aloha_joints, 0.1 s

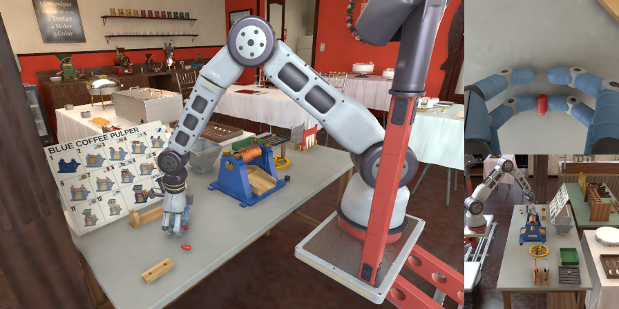R joints -36 43 105 1 27 87, 757 334 -2, 6 5 -100, 62 -78 0, 13, tips 18 -14 131, 18 14 130, -18 14 130, -18 -14 130. Torso joints 369. Base. Camera 107 699 550, 67 -64 -38, -70 -71 -3
[-0.624, 0.757, 1.841, 0.015, 0.465, 1.513, 0.10, 0.018, -0.014, 0.131, 0.018, 0.014, 0.130, -0.018, 0.014, 0.130, -0.018, -0.014, 0.130, 0.369, 0.000, 0.000, 0.000]

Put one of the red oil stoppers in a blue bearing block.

[-0.624, 0.756, 1.841, 0.016, 0.463, 1.512, 0.05, 0.018, -0.012, 0.131, 0.018, 0.009, 0.130, -0.018, 0.012, 0.130, -0.018, -0.012, 0.130, 0.369, 0.000, 0.000, 0.000]
